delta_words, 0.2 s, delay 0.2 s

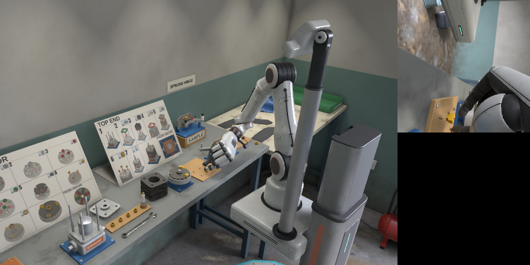R 82 833 1392, -81 57 -14, 13 -5 -99, 7, tips 21 46 177, 22 87 178, 9 62 104, -14 57 93, -30 56 84. Base. Camera 875, 2 43 90, 100 -5 0

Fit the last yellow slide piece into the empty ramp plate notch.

R right 1 down 14 tipaway 0t500500500i500500500m500500501r500500500l500500500 B500500500
